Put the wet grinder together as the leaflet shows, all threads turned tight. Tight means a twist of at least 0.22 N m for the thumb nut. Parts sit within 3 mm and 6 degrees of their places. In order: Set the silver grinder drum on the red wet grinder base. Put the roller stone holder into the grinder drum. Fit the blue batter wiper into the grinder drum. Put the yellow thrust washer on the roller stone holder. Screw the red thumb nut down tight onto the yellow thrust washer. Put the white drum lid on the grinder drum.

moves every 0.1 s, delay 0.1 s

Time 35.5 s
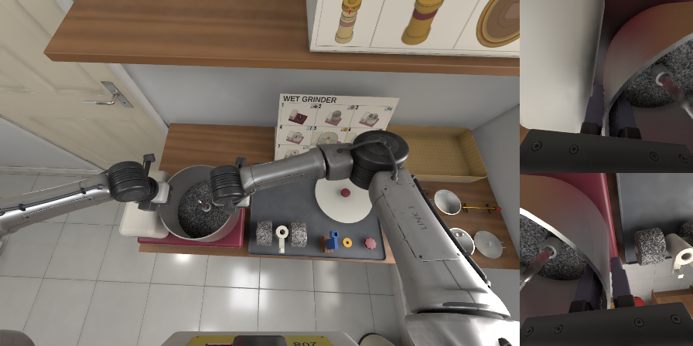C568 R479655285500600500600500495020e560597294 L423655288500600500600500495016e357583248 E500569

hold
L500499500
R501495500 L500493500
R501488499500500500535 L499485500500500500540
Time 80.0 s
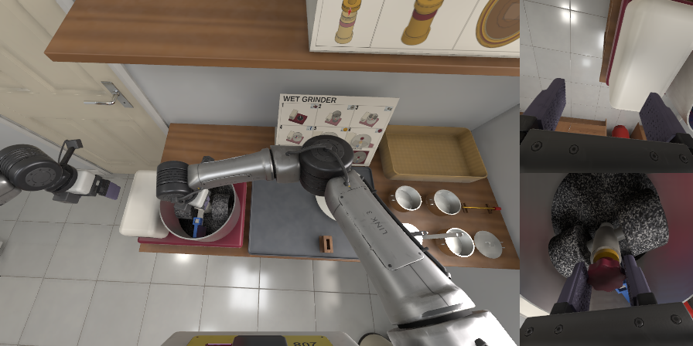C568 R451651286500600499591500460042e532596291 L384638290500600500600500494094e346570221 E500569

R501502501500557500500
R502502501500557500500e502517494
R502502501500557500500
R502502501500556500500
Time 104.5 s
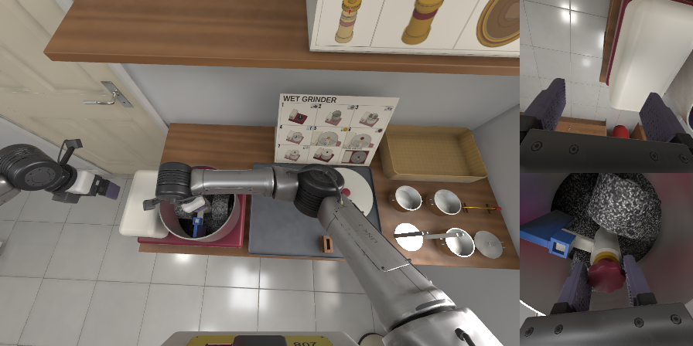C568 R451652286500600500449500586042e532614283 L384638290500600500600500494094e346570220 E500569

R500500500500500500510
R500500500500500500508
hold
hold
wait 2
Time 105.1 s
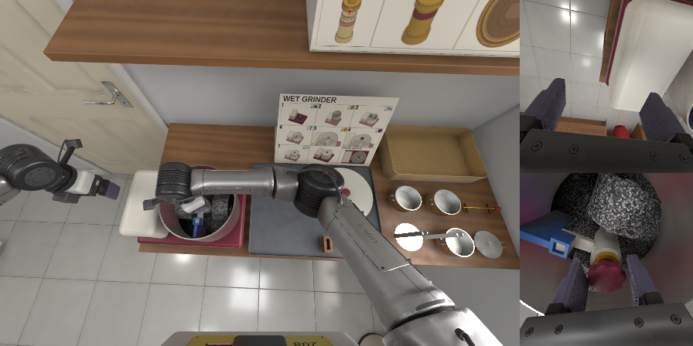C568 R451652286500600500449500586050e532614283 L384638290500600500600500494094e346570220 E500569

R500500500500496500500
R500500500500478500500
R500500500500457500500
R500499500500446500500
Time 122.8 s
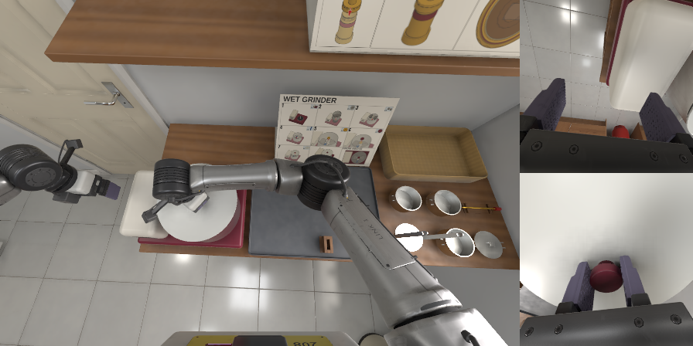C568 R452645286498600502423497564035e534609286 L384638290500600500600500494094e346570220 E500569

R500508500
R500508500
hold
hold
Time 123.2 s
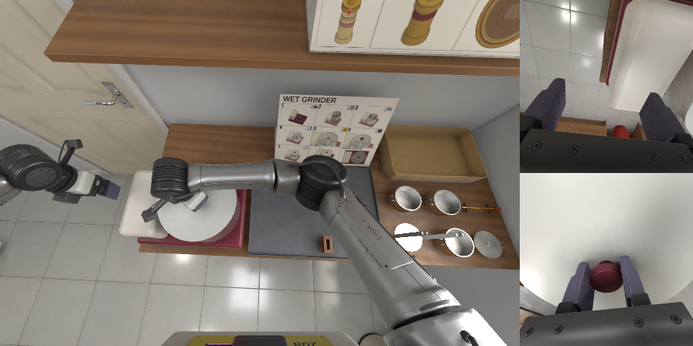C568 R451646286500600501423500564035e533609286 L384638290500600500600500494094e346570220 E500569

R500505500
R500502500500500500519
R500501500
hold
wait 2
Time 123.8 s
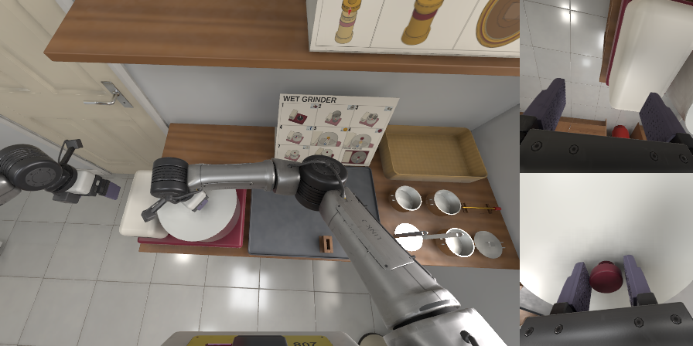C568 R451646286500600501423500564047e533609286 L384638290500600500600500494094e346570220 E500569

hold
R500499499
R500494500
R501487500500500500540e500490505
R505475500e504477512
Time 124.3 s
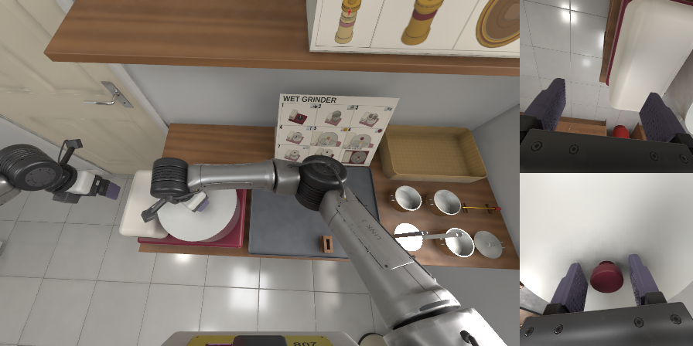C568 R451645286500600501423500564054e533608286 L384638290500600500600500494094e346570221 E500569

R511468500e510473515
R526469500e524472518
R540475498e537476517
R550480498e547484513
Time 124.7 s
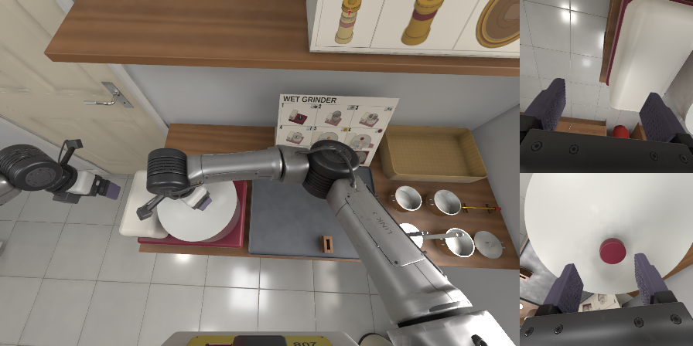C568 R454636286500600501423499564066e537599292 L384638290500600500600500494094e346570220 E500569

R552483498e551481511
R550485498e549477509
R544486498e543481505
R533490499
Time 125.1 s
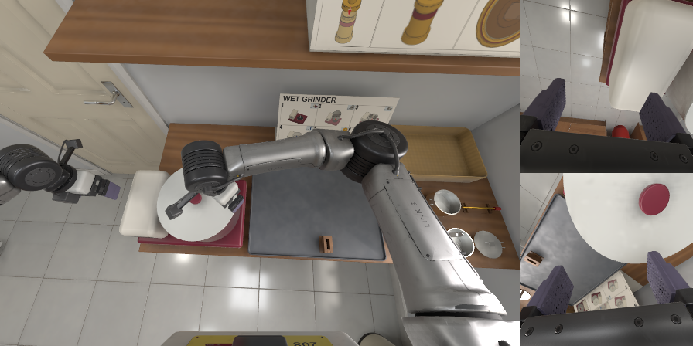C568 R476626285500600501423499564094e557590296 L384638290500600500600500494094e346570220 E500569

R520494499
R509497500
R503499500
hold
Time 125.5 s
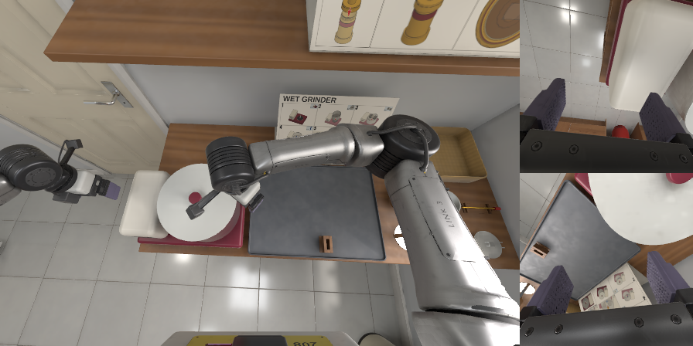C568 R486623284500600501423499564094e566587296 L384638290500600500600500494094e346570220 E500569

hold
hold
hold
hold
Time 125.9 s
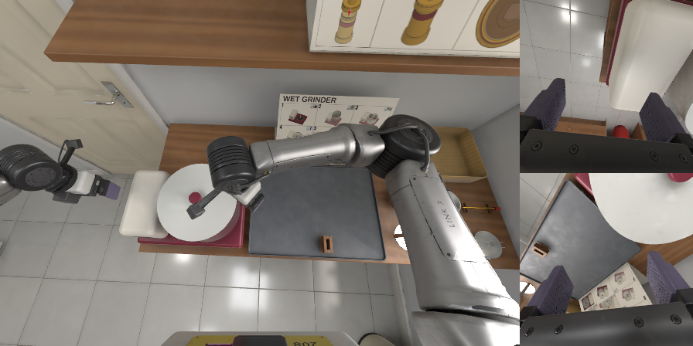C568 R486623284500600501423500564094e566587296 L384638290500600500600500494094e346570220 E500569

hold
hold
hold
hold
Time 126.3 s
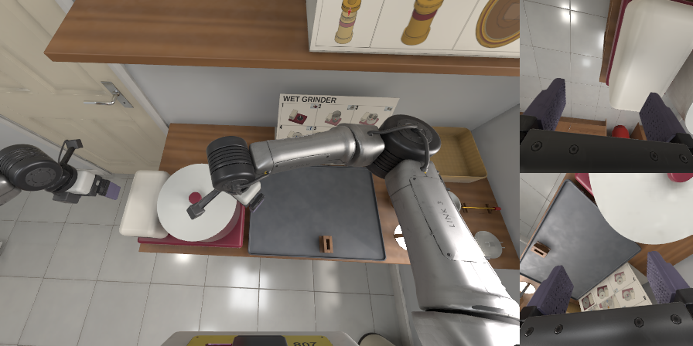C568 R486623284500600501423500564094e566587296 L384638290500600500600500494094e346570220 E500569

done
